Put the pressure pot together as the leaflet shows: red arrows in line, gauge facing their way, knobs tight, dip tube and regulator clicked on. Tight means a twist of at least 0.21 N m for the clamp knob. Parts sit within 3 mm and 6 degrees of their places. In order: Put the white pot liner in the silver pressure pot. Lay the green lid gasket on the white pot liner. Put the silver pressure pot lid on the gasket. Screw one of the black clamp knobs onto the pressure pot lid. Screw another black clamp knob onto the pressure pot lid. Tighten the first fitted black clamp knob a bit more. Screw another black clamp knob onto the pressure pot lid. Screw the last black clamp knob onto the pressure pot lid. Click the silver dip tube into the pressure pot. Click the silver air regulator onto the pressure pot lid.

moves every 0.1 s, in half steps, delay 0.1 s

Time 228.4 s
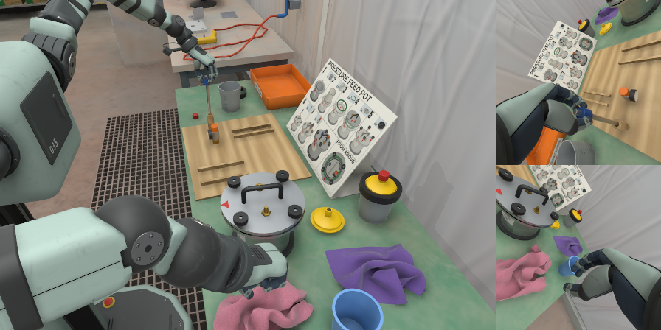C540 R500616318500600500584500555022t513522605i520556605m505556605r492534556e427548263 L459626524501600500404500530014t513476604i520449605m505448605r492465548e391537499

L531460409501492502500t502484495m500508497e550430440
L534472399500490500500t502483494i498508497r500499499e550440437
L534478396500488500500
L534478396500488500500t501484495
L535478398500490500500
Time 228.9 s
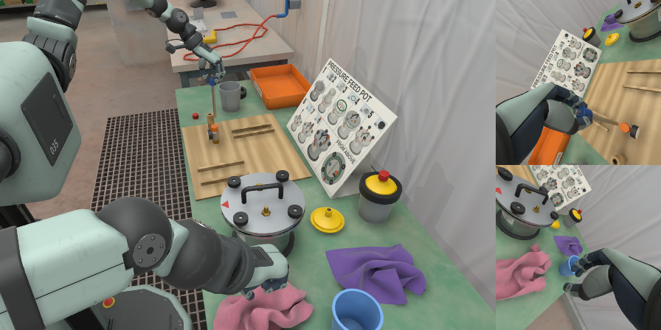C540 R500617317500600500584500555022t513522605i520556605m505556605r492534556e427549263 L469615498500600500402500520014t513475604i520449605m505448605r492464547e401519483

L534478399499490498500
L535478398499490498500
L535478398500490500500
L535478401500490500500
L535478398500490500500
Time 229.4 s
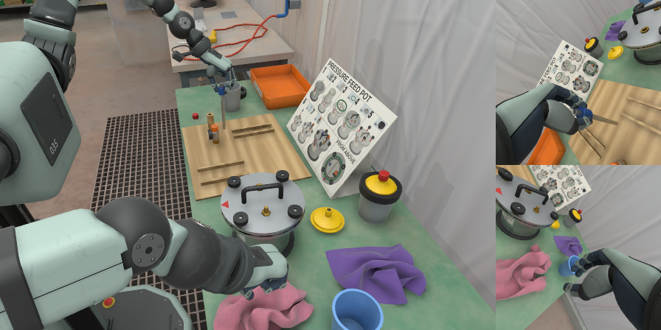C540 R500616317500600500584500555022t513522605i520556605m505556605r492534556e427549263 L478610470500600500401500511014t513475604i519449605m505448605r492464547e408510467

L534478399500490500500
L534478399499488498500
L534478399499488498500e522490426
L537478399500490500500e520496427
L537478399500490500500e519500423
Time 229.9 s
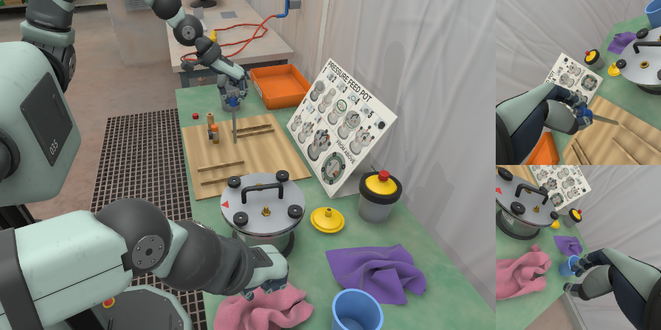C540 R500616317500600500584500555022t513522605i520556605m505556605r492534556e427549263 L488605442500600500400500501014t513475604i519449605m505448605r492464547e415505446

L535478401499488498500
L534478399499488498500
L534478399500490500500e516512435
L535480401500490500500e525518463
L531488411499490498500e533522485
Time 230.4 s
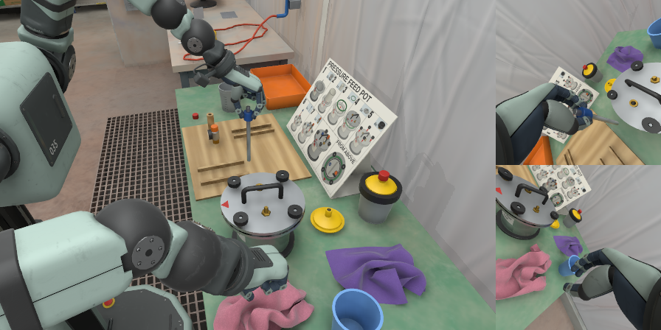C540 R500617317500600500584500555022t513522605i520556605m505556605r492534556e427549263 L497600415499600500400499491014t513475604i519449605m505448605r492464547e418506426

L521508439e540526493
L511526469500496500500e536524491
L503522490
Lt500484495m500509496
L496498501
